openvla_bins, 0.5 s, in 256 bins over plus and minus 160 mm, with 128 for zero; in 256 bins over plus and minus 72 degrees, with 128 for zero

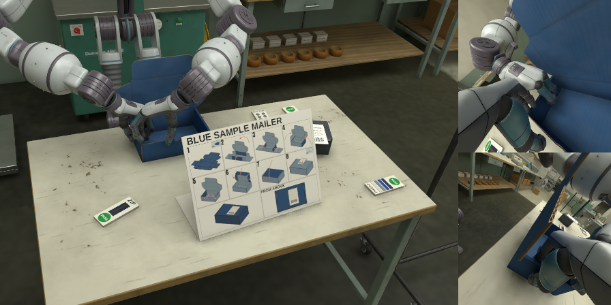R -317 -56 1588, -7 78 63, 92 -19 34, 5, tips 21 44 153, 29 70 154, 5 70 154. L -241 -50 1514, -15 82 55, 98 17 0, 66, tips 21 -15 153, 30 -102 154, 6 -101 154. Base. Camera 1019, 8 -78 -62

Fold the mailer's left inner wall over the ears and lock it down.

128 128 128 128 128 128 24 128 119 130 128 133 129 128 132 129 128 129 130 128 128 128 142 128 128 128 128 128 128 128 128 128 128 128 128
